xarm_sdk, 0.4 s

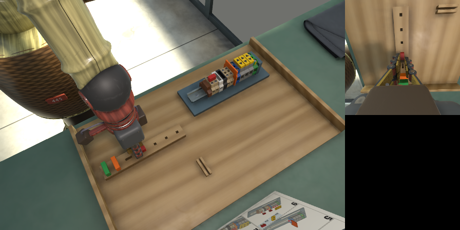R 470 197 49, 0 0 -100, 98 19 0, 11. Camera 738 235 644, -48 12 -87, 33 94 -5
arm.set_servo_cartesian([470.2, 196.7, 49.3, -179.9, -0.1, 101.1])
arm.set_gripper_position(68)

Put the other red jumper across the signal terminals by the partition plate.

arm.set_servo_cartesian([461.4, 216.5, 117.8, -179.9, -0.1, 101.1])
arm.set_gripper_position(0)
